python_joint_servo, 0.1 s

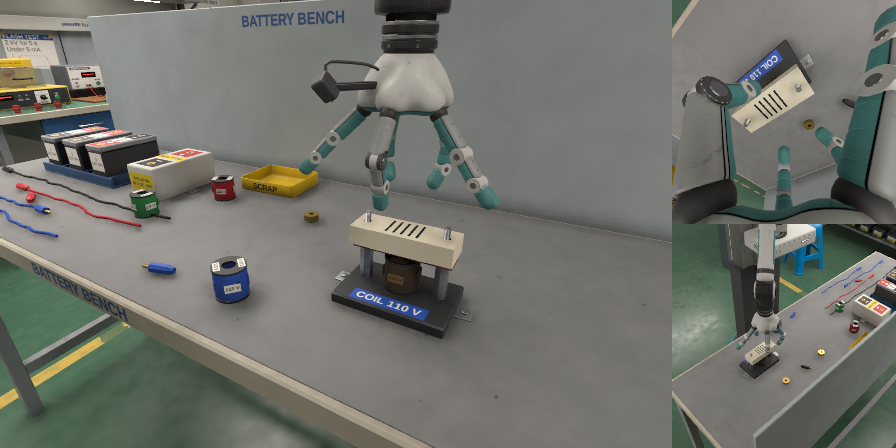R joints 42 44 88 0 48 -46, 507 -399 973, 0 0 -100, 100 8 0, 89, tips 0 -55 147, 113 -37 129, 30 42 147, -30 42 147, -111 -36 131. Torso joints 776. Base. Camera 95 -588 1128, 74 52 -42, 57 -82 -1
arm.servo_j([0.730, 0.767, 1.544, 0.004, 0.830, -0.810])
arm.gripper.move(0.089)
arm.move_thumb(0.000, -0.055, 0.147)
arm.move_index(0.113, -0.037, 0.129)
arm.move_middle(0.030, 0.042, 0.147)
arm.move_ring(-0.030, 0.042, 0.147)
arm.move_little(-0.111, -0.036, 0.131)
torso.move(0.776)
base.move(0.000, 0.000, 0.000)

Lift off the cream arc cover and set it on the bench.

arm.servo_j([0.757, 0.806, 1.519, -0.003, 0.814, -0.833])
arm.gripper.move(0.082)
arm.move_thumb(0.000, -0.049, 0.146)
arm.move_index(0.111, -0.036, 0.131)
arm.move_middle(0.027, 0.038, 0.146)
arm.move_ring(-0.028, 0.038, 0.146)
arm.move_little(-0.112, -0.036, 0.130)
